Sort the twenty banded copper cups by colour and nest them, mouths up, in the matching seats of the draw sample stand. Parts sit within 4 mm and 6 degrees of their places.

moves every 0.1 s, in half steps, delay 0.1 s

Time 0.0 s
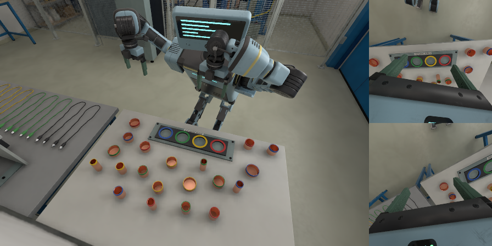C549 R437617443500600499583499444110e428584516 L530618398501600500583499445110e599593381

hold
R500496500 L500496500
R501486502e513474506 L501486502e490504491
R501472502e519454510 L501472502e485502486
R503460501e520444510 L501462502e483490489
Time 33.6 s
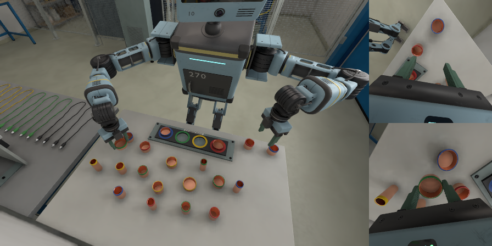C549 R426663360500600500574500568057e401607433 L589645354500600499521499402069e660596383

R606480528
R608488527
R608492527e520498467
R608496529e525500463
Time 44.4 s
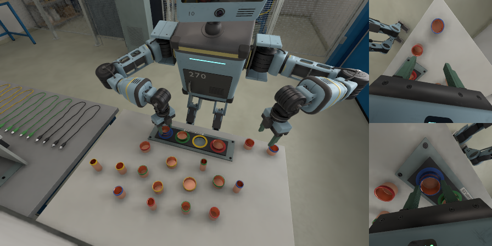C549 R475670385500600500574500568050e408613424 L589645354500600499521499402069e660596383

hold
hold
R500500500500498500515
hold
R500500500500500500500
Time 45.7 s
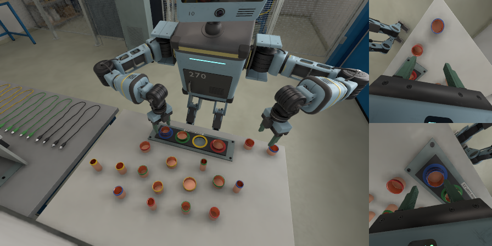C549 R470661381500600500573500568067e406609424 L589645354500600499521499402069e660596383

R430514434e494494506
R438526439
R448528451
R464526466
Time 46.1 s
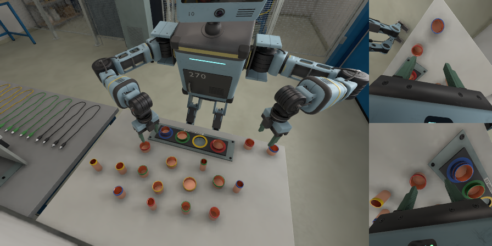C549 R456662367501600501573499568069e405608426 L589645354500600499521499402069e660596383

R478522480
R490514489
hold
hold
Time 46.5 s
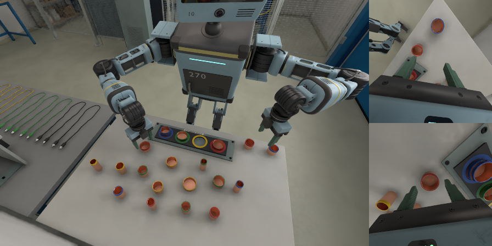C549 R451667362501600501573499568069e406609425 L589645354500600499521499402069e660596383

hold
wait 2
R500506500
R500512500
R500522500
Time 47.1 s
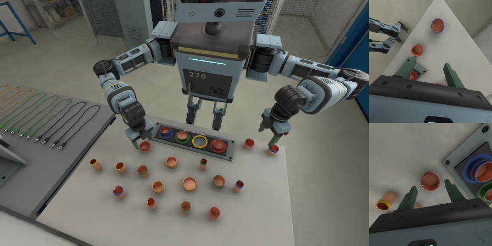C549 R450667362500600500573500568069e406610425 L589645354500600499521499402069e660596383

R500526500
R500522500
R500512500
R500506500
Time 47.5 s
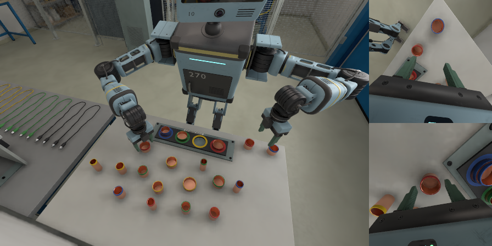C549 R450672362500600500573499568069e406612425 L589645354500600499521499402069e660596383

hold
hold
R500500500500500500471
hold
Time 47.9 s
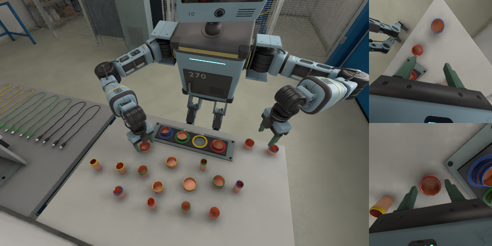C549 R450673362500600500573500568069e406612425 L589645354500600499521499402069e660596383

hold
hold
hold
hold
R504486501
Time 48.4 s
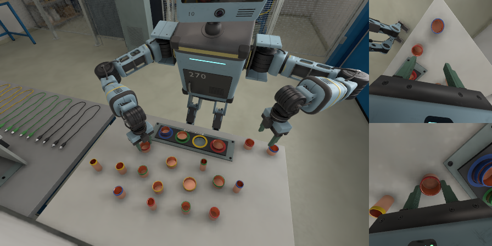C549 R450673362500600500573500568050e406612425 L589645354500600499521499402069e660596383

R513472500
R536454500
R565446502e520476467
R590452502e534478454
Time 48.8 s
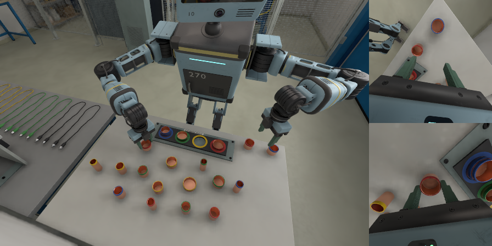C549 R454668362500600500573499568050e407610424 L588645354500600499521499402069e660596383

R601466502e545488448
R610476503e554496444
R610484503e561498444
R610490503e566500447
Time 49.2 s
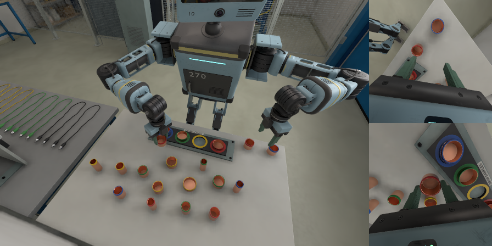C549 R475659362500600500573500568050e416607412 L589645354500600499521499402069e660596383

R611494503e572502447
R612498504e578502451
R612500504e582502456
R610500503
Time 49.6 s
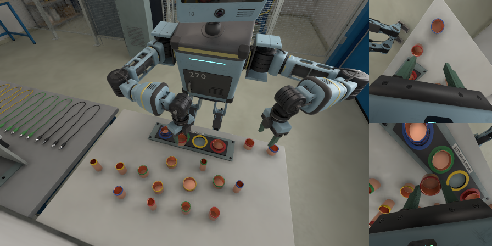C549 R496658363500600501573500568050e432608401 L589645354500600499521499402069e660596383

R610506505
R610506505
R608508504
R597510504
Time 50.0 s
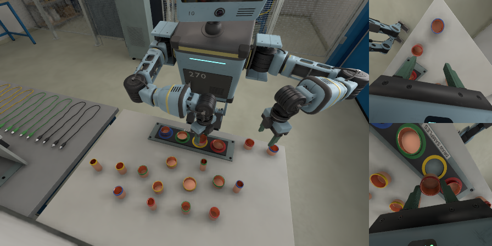C549 R523659364500600501573500568050e452609393 L589645354500600499521499402069e660595383

R582512503e573504491
R556512501e551500494
R530510502
R513506500
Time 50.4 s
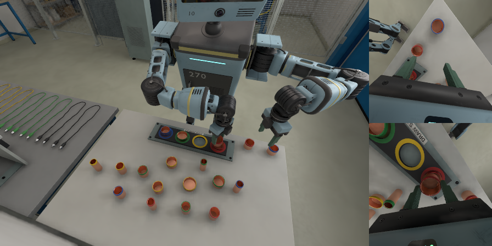C549 R541662364500600501573500568050e468610390 L589645354500600499521499402069e660596383

hold
R500498500
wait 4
R500502500
R500506500
